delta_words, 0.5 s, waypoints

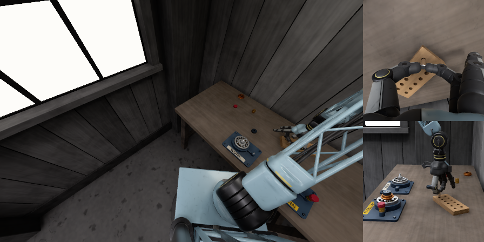R 761 778 377, 1 100 0, -26 0 97, 7, tips 0 -17 157, 30 111 168, 0 14 159, -30 114 165. Base. Camera 1689, 0 81 58, 100 0 0

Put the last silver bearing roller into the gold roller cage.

R left 70 up 38 near 3 tipaway 0 close 7t500506497i500495503m500490495r500485510 B500500500
